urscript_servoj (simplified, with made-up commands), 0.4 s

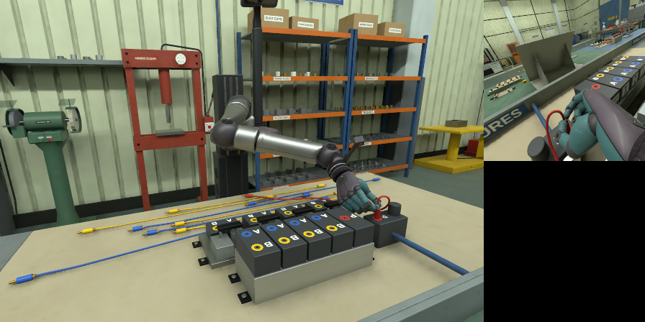R joints 29 102 79 83 11 -65 -27, 762 111 914, 69 39 -60, 55 -83 10, 0, tips 21 36 105, 19 55 106, 7 44 69, -10 40 61, -21 40 55. Torso joints 745. Base. Camera 1193 -436 1212, -90 35 -25, 37 93 -3
servoj([0.5106, 1.7823, 1.3872, 1.4537, 0.1966, -1.1395, -0.4763])
rq_move(255)
set_thumb([0.021, 0.036, 0.105])
set_index([0.019, 0.055, 0.106])
set_middle([0.007, 0.044, 0.069])
set_ring([-0.010, 0.040, 0.061])
set_little([-0.021, 0.040, 0.055])
set_torso([0.745])
set_base([0.000, 0.000, 0.0000])

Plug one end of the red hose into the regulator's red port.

servoj([0.5037, 1.8007, 1.3714, 1.4399, 0.1874, -1.1316, -0.4636])
rq_move(254)
set_thumb([0.019, 0.045, 0.101])
set_index([0.020, 0.046, 0.103])
set_middle([0.007, 0.044, 0.064])
set_ring([-0.010, 0.041, 0.058])
set_little([-0.021, 0.041, 0.052])
set_torso([0.743])
